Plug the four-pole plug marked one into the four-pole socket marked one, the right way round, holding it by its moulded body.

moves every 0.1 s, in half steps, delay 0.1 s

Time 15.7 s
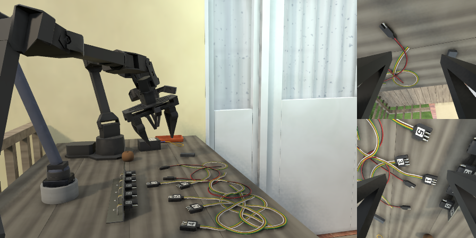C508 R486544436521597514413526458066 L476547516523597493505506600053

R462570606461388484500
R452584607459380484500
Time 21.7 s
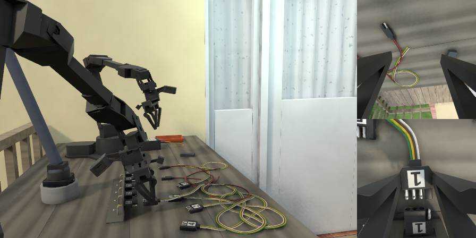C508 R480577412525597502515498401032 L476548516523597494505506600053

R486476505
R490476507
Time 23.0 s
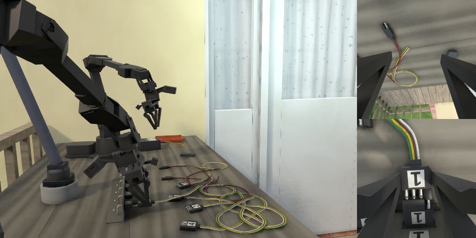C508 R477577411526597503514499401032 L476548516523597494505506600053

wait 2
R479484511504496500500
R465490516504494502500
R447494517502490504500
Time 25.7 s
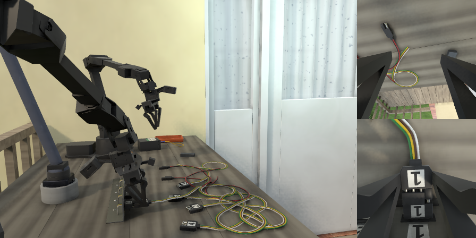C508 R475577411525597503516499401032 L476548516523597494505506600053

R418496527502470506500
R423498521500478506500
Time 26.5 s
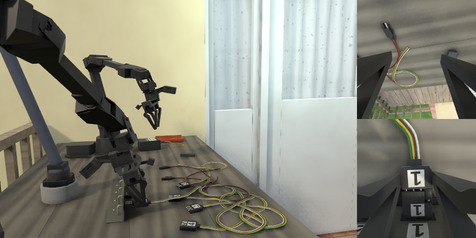C508 R474577411525597504517499401032 L476548516523597494505506600053

R420498527502470506500
R425500522500480506500
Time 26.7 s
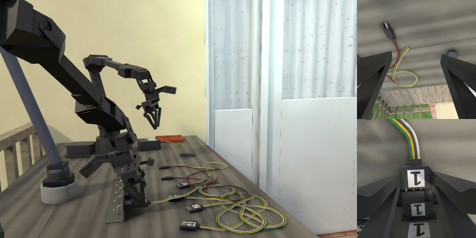C508 R474577411525597503513500401032 L476548516523597494505506600053

R429502516498496506500
R425500522502490506500
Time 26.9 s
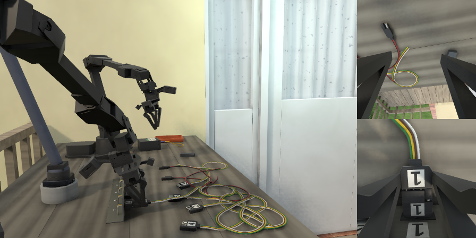C508 R474577411525597503517499401032 L476548516523597494505506600053

R420498529502468506500
R420498527502468506500
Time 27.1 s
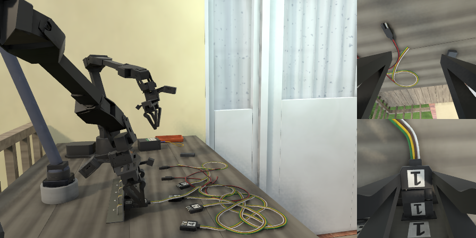C508 R474577411525597503513500401032 L476548516523597494505506600053

R424500524500482506500
R425500522502492506500
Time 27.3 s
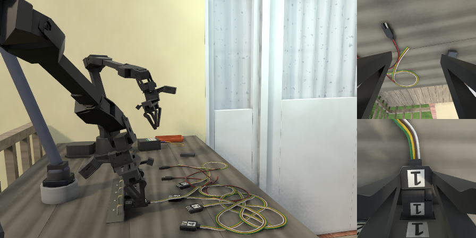C508 R474577411525597504518499402032 L476548516523597494505506600053

hold
hold
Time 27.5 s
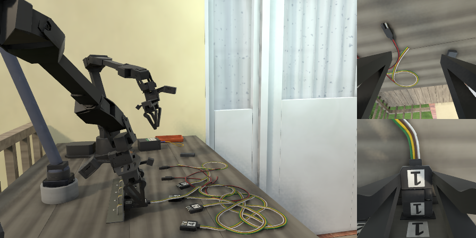C508 R474577411525597503516499401032 L476548516523597494505506600053

R427502518500496506500
R429502514500500506500
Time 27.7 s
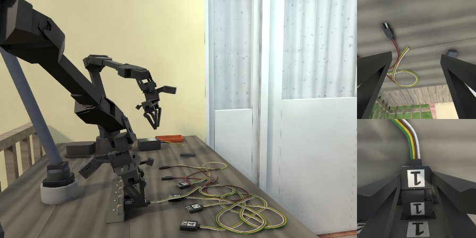C508 R474577411525597503516499401032 L476548516523597494505506600053

R425502522502482506500
R420500529502464506500
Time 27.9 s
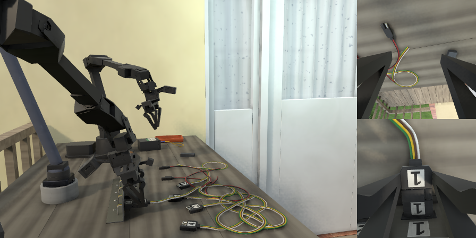C508 R474577410525597503513500401032 L476548516523597494505506600053

R425500522500476508500
R429502514500496508500
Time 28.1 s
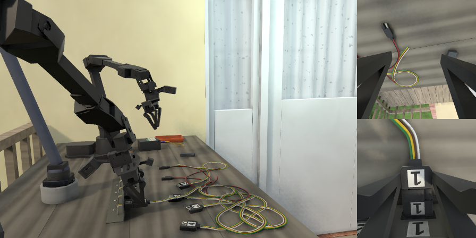C508 R474577411525597504517499401032 L476548516523597494505506600053

R425500520502486508500
R420498527502470508500
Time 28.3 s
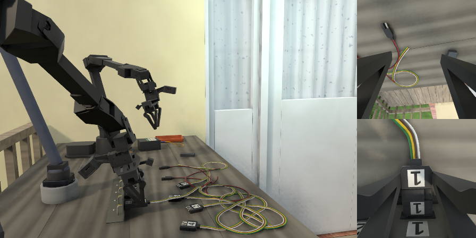C508 R474577411525597504516500401032 L476548516523597494505506600053

R420500525502474508500
R429498520502484506500
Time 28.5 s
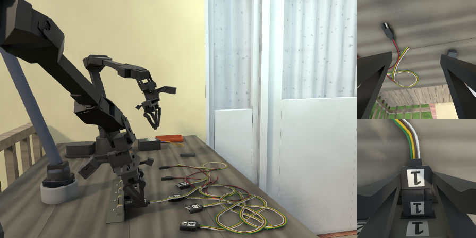C508 R474577411525597504517499401033 L476548516523597494505506600053

R455494515504496502500
R485486511504502500500
R504484508506506498500
R516482505506508496500
R518482505
R520482505
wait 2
R510482507506504498500
R504484508504500498515
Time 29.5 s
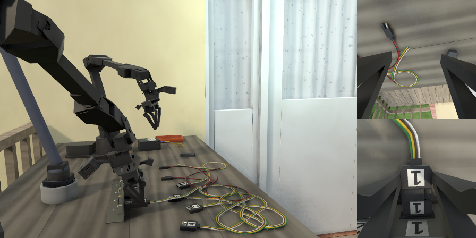C508 R474577411525597504518499402032 L476548516523597494505506600053

R502484508
hold
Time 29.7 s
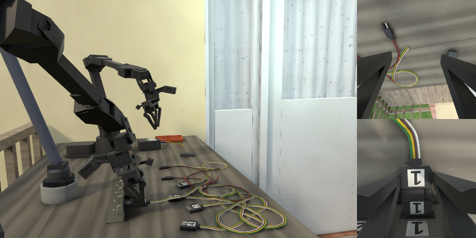C508 R474577411525597504517499401038 L476548516523597494505506600053

hold
R500482508
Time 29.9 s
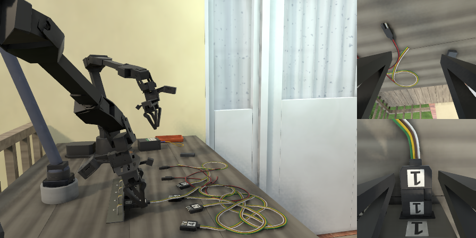C508 R474577411525597504517499401047 L476548516523597494505506600053

R499464510506498498500
R499444512508498498500
R507416514
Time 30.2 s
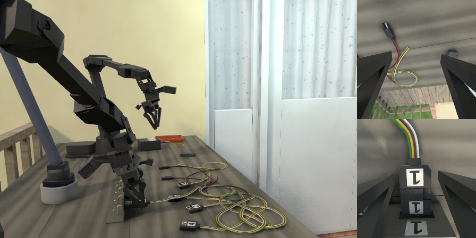C508 R474577410525597503517499402047 L476548516523597494505506600053

R513394515
R521380511508502496500
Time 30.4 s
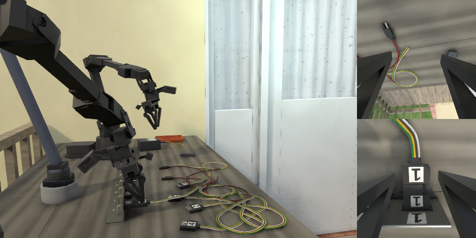C508 R474572411525597504519499402047 L476548516523597494505506600053

R528374508
R526384506
